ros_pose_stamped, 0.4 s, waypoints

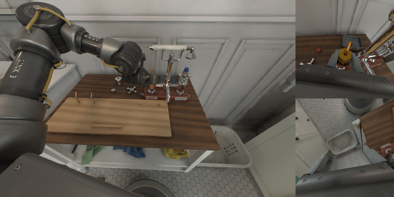R 471 -360 272, 0 0 -100, 0 100 0, 110. L 621 138 135, 84 -13 -53, -16 -99 0, 36. Base. Head 16 44. Camera 128 22 459, 69 20 -70, 27 -96 0
right_pose: {position: {x: 0.4712, y: -0.3601, z: 0.2716}, orientation: {x: 0.000, y: 1.000, z: 0.002, w: 0.002}}
right_gripper: {position: 0.1100}
left_pose: {position: {x: 0.6205, y: 0.1379, z: 0.1347}, orientation: {x: 0.871, y: -0.070, z: 0.485, w: 0.038}}
left_gripper: {position: 0.0357}
base: {forward: 0.0000, left: 0.0000, turn_left: 0.000}
head: {pan: 0.279, tilt: 0.771}

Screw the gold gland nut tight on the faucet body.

right_pose: {position: {x: 0.4723, y: -0.3599, z: 0.2711}, orientation: {x: 0.000, y: 1.000, z: 0.001, w: 0.002}}
left_pose: {position: {x: 0.6224, y: 0.1395, z: 0.1317}, orientation: {x: 0.821, y: -0.310, z: 0.447, w: 0.171}}
left_gripper: {position: 0.0206}
